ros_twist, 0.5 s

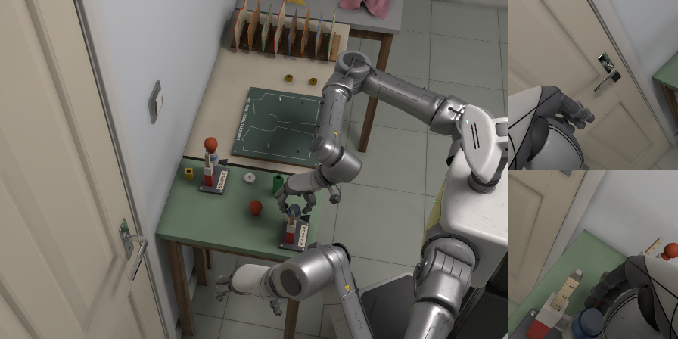R 497 67 94, 1 7 -100, 99 17 2, 41, tips 14 22 134, 26 80 135, 7 79 135, -11 43 69. L 454 500 375, 0 0 -100, -100 0 0, 104, tips 9 10 133, 25 -112 135, 6 -113 135, -11 -113 131. Base. Camera 234 1039 1566, 23 -57 -79, -92 -38 1

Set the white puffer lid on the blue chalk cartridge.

right_twist: {linear: {x: 0.038, y: -0.042, z: 0.079}, angular: {x: -0.01, y: 0.00, z: -0.03}}
right_gripper: {position: 0.044}
right_thumb: {thumb_x: 0.000, thumb_y: -0.002, thumb_z: 0.000}
right_index: {index_x: 0.000, index_y: 0.000, index_z: 0.000}
right_middle: {middle_x: 0.000, middle_y: 0.003, middle_z: 0.000}
right_ring: {ring_x: 0.000, ring_y: 0.000, ring_z: 0.002}
left_twist: {linear: {x: 0.000, y: 0.000, z: 0.000}, angular: {x: 0.00, y: 0.00, z: 0.00}}
left_gripper: {position: 0.104}
left_thumb: {thumb_x: 0.000, thumb_y: 0.000, thumb_z: 0.000}
left_index: {index_x: 0.000, index_y: 0.000, index_z: 0.000}
left_middle: {middle_x: 0.000, middle_y: 0.000, middle_z: 0.000}
left_ring: {ring_x: 0.000, ring_y: 0.000, ring_z: 0.000}
cmd_vel: {linear: {x: 0.000, y: 0.000}, angular: {z: 0.000}}
